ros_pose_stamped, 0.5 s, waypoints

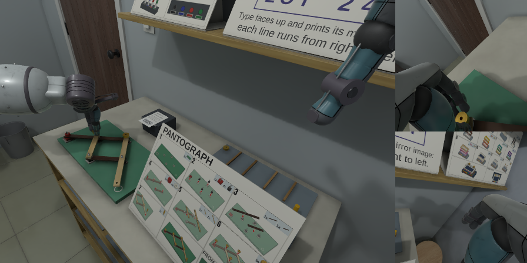R 591 -99 521, 0 -1 -100, 87 -50 0, 119, tips 21 -14 152, 30 130 154, 6 130 155. L 415 691 80, -1 1 -100, -4 -100 0, 17, tips 21 -37 153, 34 -74 155, 9 -75 154. Base. Camera 334 -136 609, 48 66 -58, 83 -56 6
right_pose: {position: {x: 0.5910, y: -0.0987, z: 0.5213}, orientation: {x: 0.866, y: 0.500, z: -0.003, w: 0.003}}
right_gripper: {position: 0.1190}
right_thumb: {thumb_x: 0.0213, thumb_y: -0.0136, thumb_z: 0.1519}
right_index: {index_x: 0.0299, index_y: 0.1296, index_z: 0.1536}
right_middle: {middle_x: 0.0058, middle_y: 0.1303, middle_z: 0.1545}
left_pose: {position: {x: 0.4146, y: 0.6914, z: 0.0797}, orientation: {x: -1.000, y: 0.021, z: 0.005, w: 0.002}}
left_gripper: {position: 0.0172}
left_thumb: {thumb_x: 0.0213, thumb_y: -0.0369, thumb_z: 0.1533}
left_index: {index_x: 0.0336, index_y: -0.0742, index_z: 0.1547}
left_middle: {middle_x: 0.0087, middle_y: -0.0748, middle_z: 0.1540}
base: {forward: 0.0000, left: 0.0000, turn_left: 0.000}

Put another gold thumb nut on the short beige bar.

right_pose: {position: {x: 0.5903, y: -0.0988, z: 0.5216}, orientation: {x: 0.866, y: 0.500, z: -0.003, w: 0.002}}
right_thumb: {thumb_x: 0.0212, thumb_y: -0.0135, thumb_z: 0.1519}
left_pose: {position: {x: 0.4145, y: 0.6913, z: 0.0745}, orientation: {x: -1.000, y: 0.021, z: 0.004, w: 0.003}}
left_gripper: {position: 0.0022}
left_thumb: {thumb_x: 0.0214, thumb_y: -0.0435, thumb_z: 0.1519}
left_index: {index_x: 0.0331, index_y: -0.0718, index_z: 0.1540}
left_middle: {middle_x: 0.0086, middle_y: -0.0708, middle_z: 0.1523}
base: {forward: 0.0000, left: -0.0001, turn_left: 0.000}
